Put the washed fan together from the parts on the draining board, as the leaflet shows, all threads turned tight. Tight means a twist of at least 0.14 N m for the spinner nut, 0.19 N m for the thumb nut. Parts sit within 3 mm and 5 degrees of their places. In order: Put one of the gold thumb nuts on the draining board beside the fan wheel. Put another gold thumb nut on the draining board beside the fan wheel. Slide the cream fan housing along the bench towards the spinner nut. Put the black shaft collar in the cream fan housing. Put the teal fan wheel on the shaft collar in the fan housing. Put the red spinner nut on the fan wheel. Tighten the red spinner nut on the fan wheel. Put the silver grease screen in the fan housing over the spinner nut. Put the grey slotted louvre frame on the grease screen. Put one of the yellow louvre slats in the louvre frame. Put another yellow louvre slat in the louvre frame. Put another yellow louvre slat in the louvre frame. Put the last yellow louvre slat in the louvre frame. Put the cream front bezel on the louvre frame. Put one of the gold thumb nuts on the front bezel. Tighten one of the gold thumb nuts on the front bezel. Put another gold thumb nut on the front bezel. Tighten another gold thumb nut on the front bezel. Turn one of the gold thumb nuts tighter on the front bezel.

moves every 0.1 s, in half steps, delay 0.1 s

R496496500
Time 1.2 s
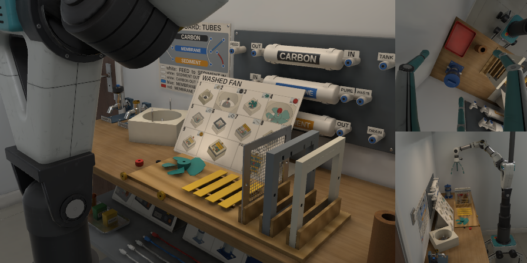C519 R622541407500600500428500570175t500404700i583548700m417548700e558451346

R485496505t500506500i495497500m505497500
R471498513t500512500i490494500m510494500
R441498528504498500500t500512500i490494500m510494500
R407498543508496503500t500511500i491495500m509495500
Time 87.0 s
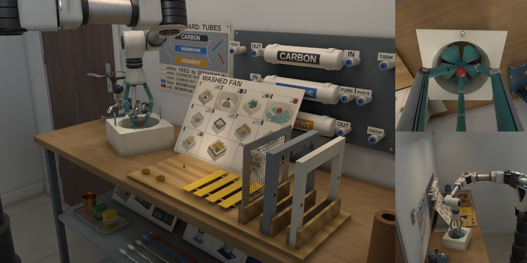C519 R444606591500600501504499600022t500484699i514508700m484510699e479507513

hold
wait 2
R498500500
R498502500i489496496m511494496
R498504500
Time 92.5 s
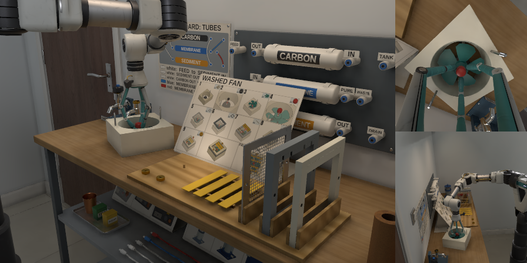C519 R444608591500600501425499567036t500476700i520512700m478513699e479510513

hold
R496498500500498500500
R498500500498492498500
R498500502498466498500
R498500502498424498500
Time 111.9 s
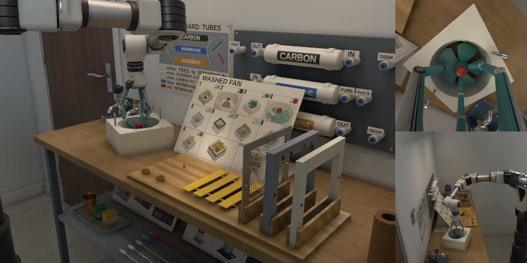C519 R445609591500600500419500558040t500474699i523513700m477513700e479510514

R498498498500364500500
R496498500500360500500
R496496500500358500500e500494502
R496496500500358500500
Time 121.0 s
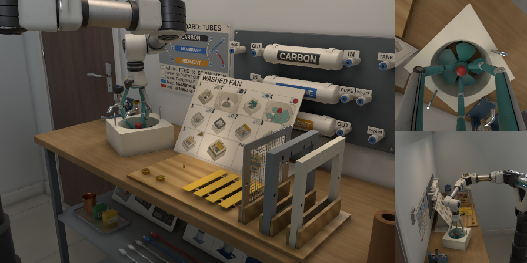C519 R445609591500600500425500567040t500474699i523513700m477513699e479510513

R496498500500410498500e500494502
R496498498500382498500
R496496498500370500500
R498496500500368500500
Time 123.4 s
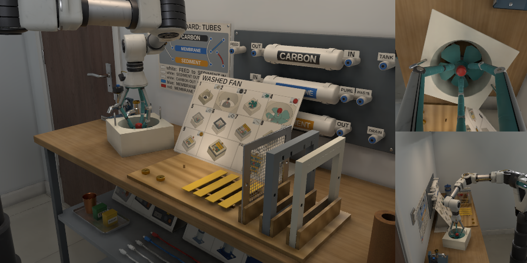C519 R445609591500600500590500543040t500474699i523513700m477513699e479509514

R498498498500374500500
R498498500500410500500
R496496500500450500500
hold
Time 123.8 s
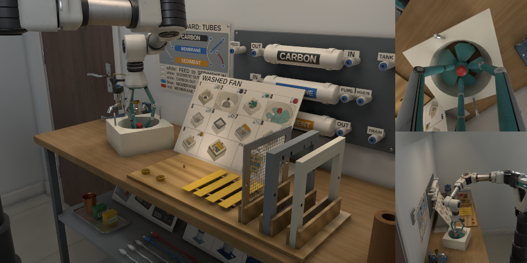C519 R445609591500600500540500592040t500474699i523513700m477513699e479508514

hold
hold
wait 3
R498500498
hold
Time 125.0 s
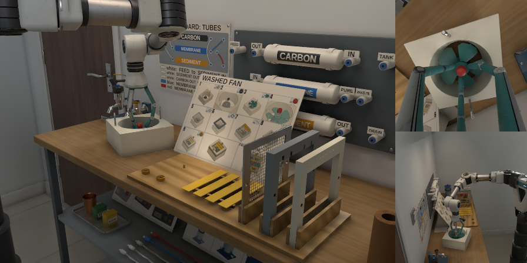C519 R445610591500600500532500595037t500475700i522512700m478512699e479509514

Rt500506500i495497500m504498500
Rt500506500i495497500m504498500
Rt500506500i495497500m504498500
Rt500501499i499500499m504498500
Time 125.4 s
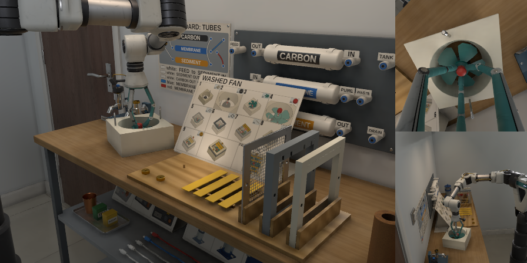C519 R445610591500600500532500595025t500481700i517509700m484510699e479509514

Rt500502499i498499499m500499500
Rt500507498i492495497m505497498
Rt500511497i487493496m510494496
R498498500500508500500t500510497
R498498500500544500500
R498498500500586500500
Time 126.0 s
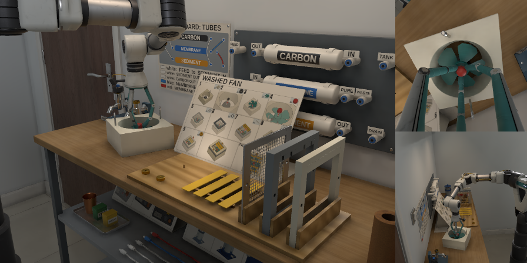C519 R445610591500600500535500594022t500483699i516509700m485509699e479509514

R498498500500618500500
R498498500500632500500
R498498500500636500500
R498498498500636498500t500510497i486494495m510493496e500498500
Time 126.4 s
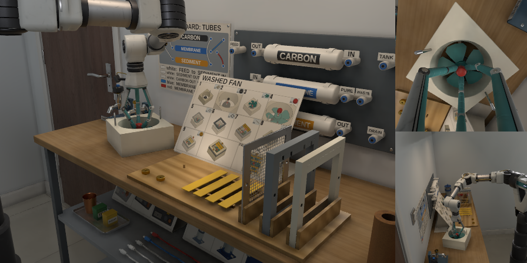C519 R444610591500600500579500561022t500483699i516508700m485509699e479509514

R498498498500636498500t500511497i485493495m512492496
R498496498500636500500t500512496i483493494m513492495
R498498498500638500500
R498496498500638500500t500510497i486495495m511493496
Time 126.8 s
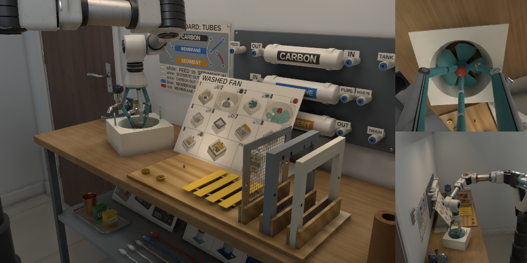C519 R444610591500600500599500487021t500483699i516508700m485509699e479509514

R498496498500638500500t500511497i484494495m512492496e500496502
R498496498500636500500t500512496m513491495
R498496498500636498500
R498496498500636498500
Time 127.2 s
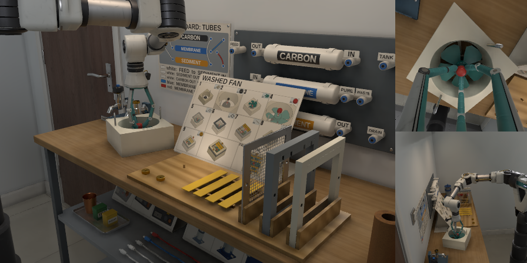C519 R445610592500600500552500415021t500483699i515508699m485509699e479509514

R498496498500638500500
R496496496500638500500
R496496496500638500500t500510498i487494496m512493496
R496496498500636500500t500509497i488495496m510494496
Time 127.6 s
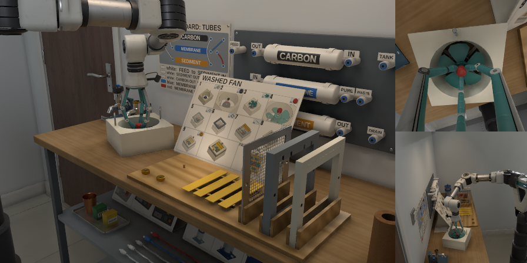C519 R445610591500600500475500403021t500483699i515508699m485508699e479510514

R496496498500636500500t500511497i487495496m512494496e500500500
R496496498500630500500t500512496i484496495m512491495
R496496498500594500500t500510497i484499496m510489496
Rt500511497i482501495m510485495
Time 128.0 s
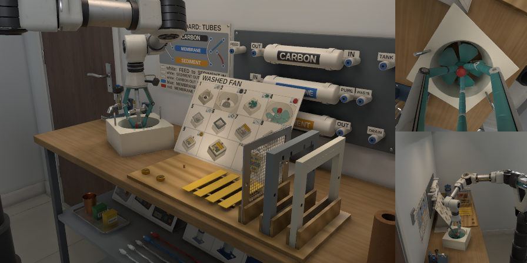C519 R445610591500600500415500447021t500484699i517504699m487513699e479510513

Ri480502495m509483495
R496496498500506500500i480503495m508482495
hold
Ri480503495m508481495
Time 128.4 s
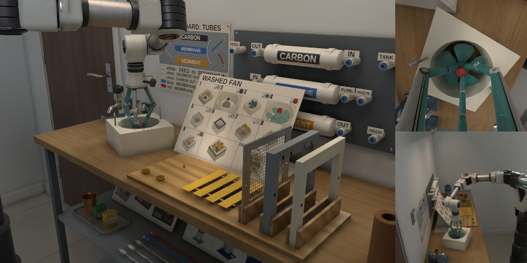C519 R445610591500600500409500459021t500483699i516505699m487512699e479510513

hold
R498498500500508500500i486496495
R498498500500518500500
R498496500500546500500
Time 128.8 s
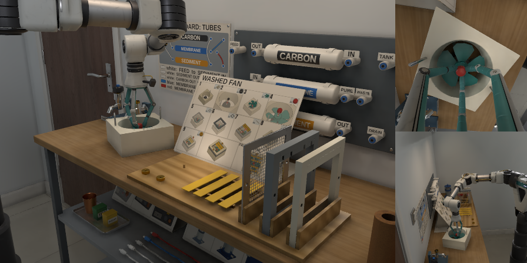C519 R445610591500600500408500461021t500483700i513510699m487511699e479510513

R498496500500582500500
R498498498500610500500i486495495
R498498498500626500500e500500500
R498496498500608500500i484498496m504480495
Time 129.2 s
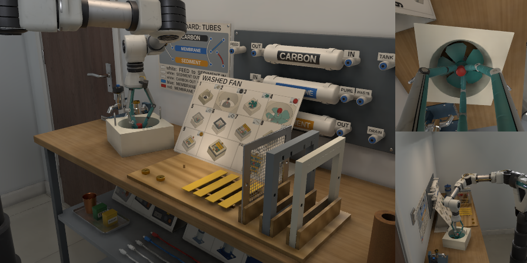C519 R444610591500600500400500506021t500482700i514507699m490514699e479510513

R500496502500570498500t500513496i486503497m504479495
hold
hold
Rt501513496i484506496
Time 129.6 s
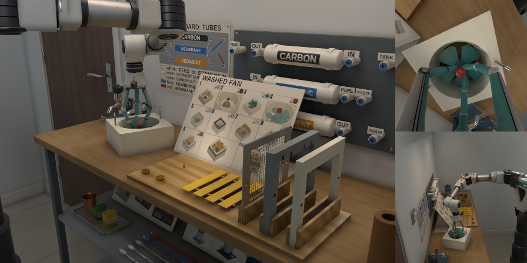C519 R444610591500600500410500543021t500483700i515503699m490515699e479510514

R500496502500502500500
hold
R498496502
Rt501509497i487503497m507490497
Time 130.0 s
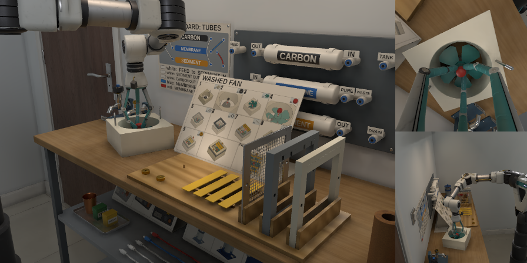C519 R445610591500600499410500544021t500484699i515503699m490516699e479510514

Rt500503499i495501499m501495499
Rt500499500i500501500m499500500
Rt500498500i501501500m498500500
Rt500498500i501502500m498500500
Rt500498500i501502500m498500500
Rt500495500i504505500m494501500
Rt500491500i508510500m490501501
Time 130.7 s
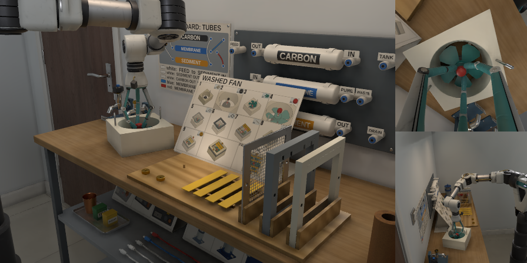C519 R445610591500600500410500544026t500481700i519504699m487517699e479510514

Ri506509500m491499501
Ri503505500m494498500
Ri500501500m497498500
Ri499500500
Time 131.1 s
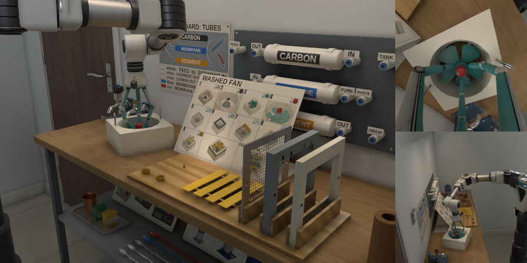C519 R445610591500600500410500544043t500472700i525514700m477516700e479510514

Rm499499500
hold
hold
R498498500
hold
R498496502
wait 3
R498498500500494500500t500501500m501500500
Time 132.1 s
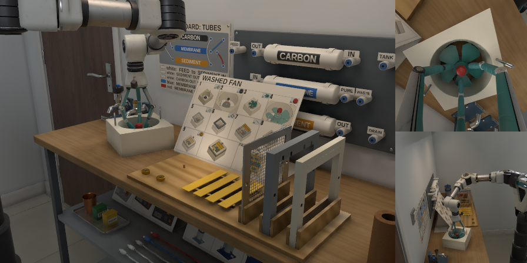C519 R445609592500600500410500544043t500472700i525514700m476514700e478510514

R498498500500484500500t500505499i494497499m506496499
R498498500500450500500t500501500i499500500m501499500
R496498498500416500500
R496498498500392500500
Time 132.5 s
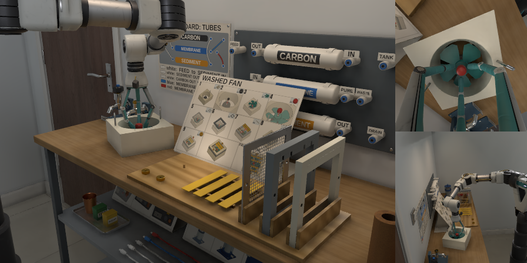C519 R445609592500600500406500535036t500475699i521512699m479512699e478510514

R496498498500382500500
R498496500500380500500
R498498500500378500500e502496496
R498498498500378500500
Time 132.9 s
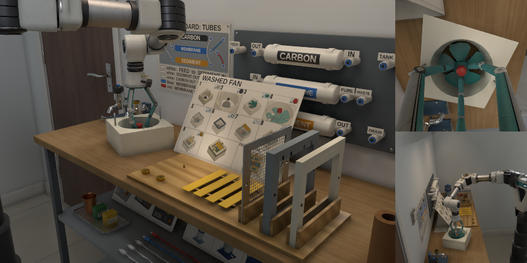C519 R445609592500600500404500471040t500473700i523514699m477513699e478510514

R496498498500378500500
R496496500500378500500
R496496500500378500500
R498498500500378500500
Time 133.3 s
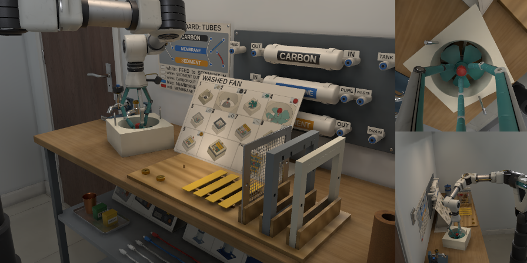C519 R445609592500600500446500416040t500473700i523514699m477513699e478510514

R498498500500384500500e500496500
R498498498500416500500
hold
hold
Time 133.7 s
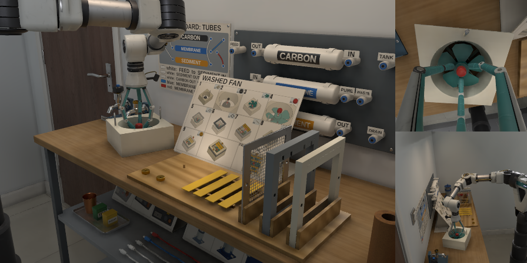C519 R445609592500600500508500400040t500473700i523514699m477513699e478509514

hold
hold
hold
Rt500505500i496497500m504498500
hold
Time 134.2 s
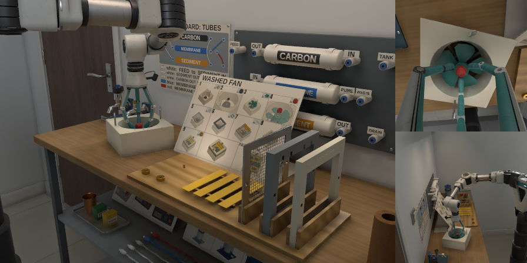C519 R445610592500600500515500401040t500473700i523514699m477513699e478509514

Rt500505500i496497500m504498500
Rt500505500i496498500m504498500
Rt500505500i496498500m504498500
Rt500505500i496498500m504498500
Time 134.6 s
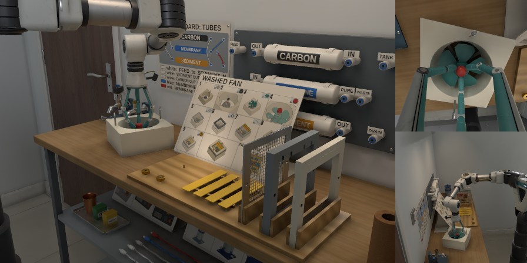C519 R445610592500600500515500401027t500481700i518510699m482510700e478509514

Rt500501500i496498500m500499500
Ri499500500
Rt500505498i495497498m506496498
Rt500510497i490494496m512494496
R496498500500518500500
R496496500500550500500i491495497
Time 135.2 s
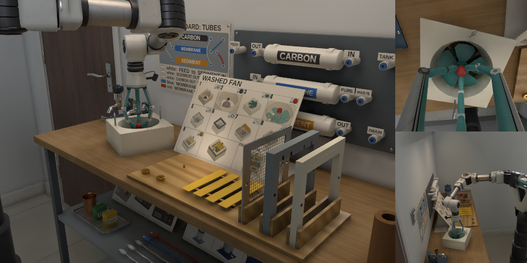C519 R445610592500600500515500401022t500483699i515508699m484509699e478509514

R498496498500580500500
R498496498500598500500i490496497m509493497
R496496498500604498500i489498497m508490497
R496496500500606498500t500507498i488501497m506488497
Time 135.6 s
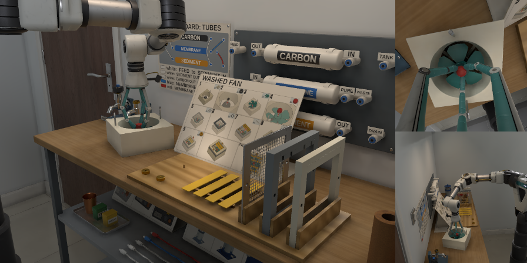C519 R445610592500600500478500402021t500484699i516505699m486513699e478510514

R496496500500588498500t500508498i486504497m506485496
R496496500500556500500t500510497i484506496m506481495
Rt500511496i482508496m506478495
Rm506478495
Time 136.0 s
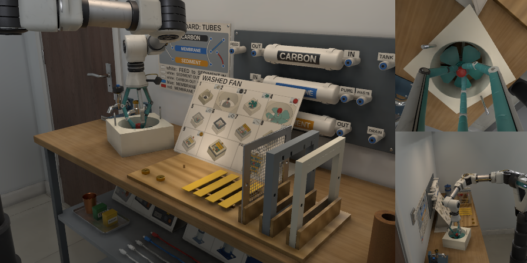C519 R445610591500600499433500426021t500484699i515500698m489516699e479510514

Ri485509497
hold
Rt500507498i492501498m508489496
Rt500503499i496502499m502494499
Rt500499500i500501500m499500500
Rt500499500i500502500m497500500
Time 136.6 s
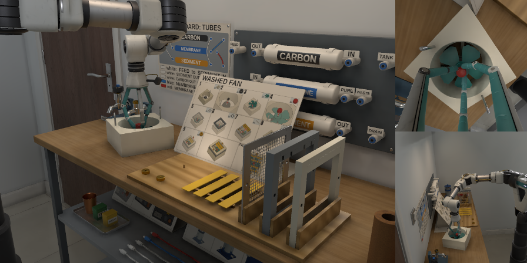C519 R445610591500600499430500428021t500484699i516499698m489517699e478510514

Rt500499500i501502500m497500500
Rt500498500i501503500m497500500
Rt500494500i504507500m494501500
Rt500490500i508512500m491500500
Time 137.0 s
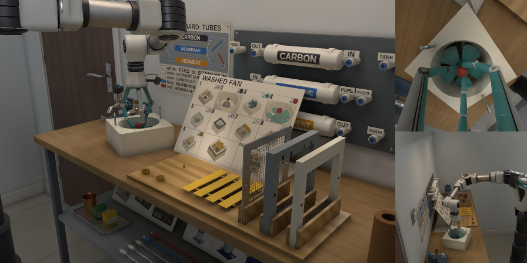C519 R445610592500600499430500428027t500482699i519499698m486517699e478510514

Ri508513500m492498500
Ri503509501m495497500
Ri499504501
hold
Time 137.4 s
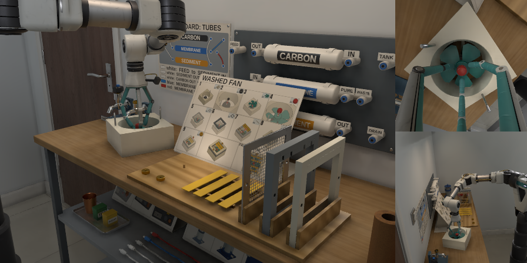C519 R445609592500600500430500428044t500472699i527513699m477516699e478510514

Rm499499500
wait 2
R496498498
R494498499
R492498499
hold
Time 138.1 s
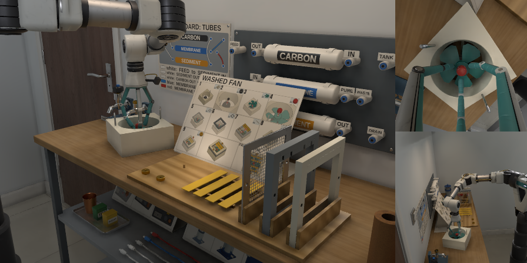C519 R444609592500600500430500428044t500472699i525514699m476514699e478510514

hold
hold
R496496498500494500500t500501500i499499500m501499500
R496496498500484500500t500503500i495497499m505497499
R496496500500458500500t500501500i499499500m501499500e500492502
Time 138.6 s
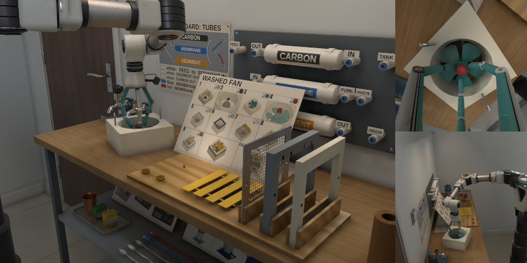C519 R444609592500600499431500428043t500472699i524514699m476514699e478510514

R498498500500430500500t500503499i496498499m504498499
R498498500502410500500t500499501i502501501m498501501
R496498500502402500500t500499501
R496498498500402500500i502501501
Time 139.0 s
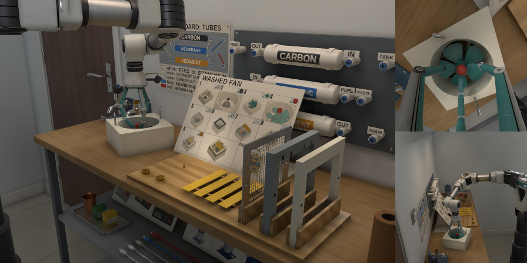C519 R444609592500600500458500409036t500475699i521512699m479512699e478509515

R496498498500406500500
R496498500500432500500
hold
R498496500
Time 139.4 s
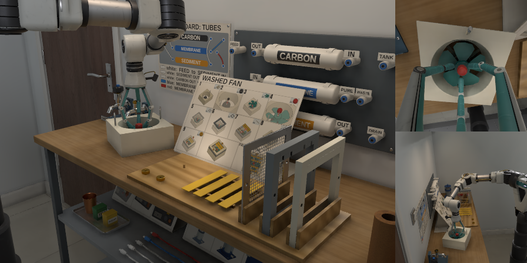C519 R444610592500600500506500400040t500473700i523513700m477513700e478510514

hold
hold
hold
Rt500506500i495497500m505498500
hold
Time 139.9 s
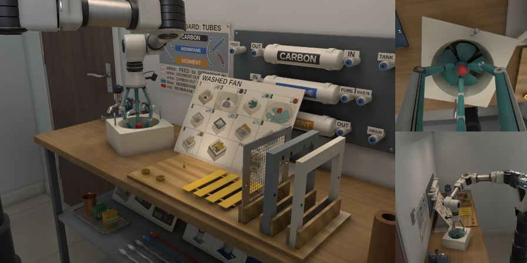C519 R444609592500600500516500401040t500473700i523513700m477513700e478510514

Rt500506500i495497500m505497500
Rt500506500i495497500m504497500
Rt500506500i499500500m504497500
Rt500506500m504497500
